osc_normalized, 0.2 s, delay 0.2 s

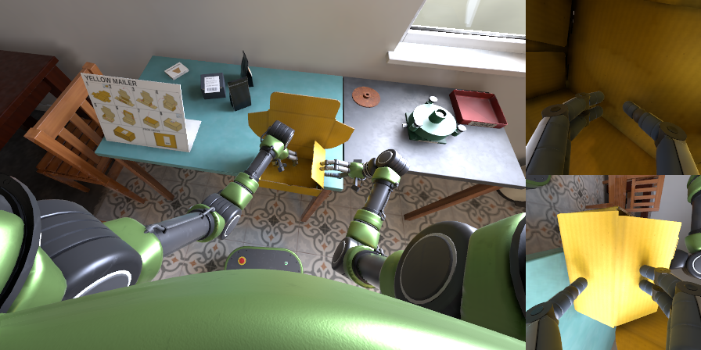R 481 -233 870, 17 90 -39, -6 41 91, 72, tips 0 -46 145, 12 44 146, -12 44 147. L 539 -90 809, 9 -51 -86, -12 85 -52, 26, tips 0 22 145, 12 -21 146, -12 -21 147. Base. Camera 90 1 1622, 43 2 -90, 5 -100 0

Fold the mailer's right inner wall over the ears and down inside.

[0.005, 0.033, -0.062, -0.231, -0.001, -0.045, -0.16, 0.000, 0.000, 0.000, 0.000, -0.002, 0.007, 0.000, 0.000, 0.000, 0.000, 0.000, 0.000, 0.000, 0.000, 0.000, 0.17, 0.000, 0.000, 0.000, 0.000, 0.000, 0.000, 0.000, 0.000, 0.000, 0.000, 0.000, 0.000]
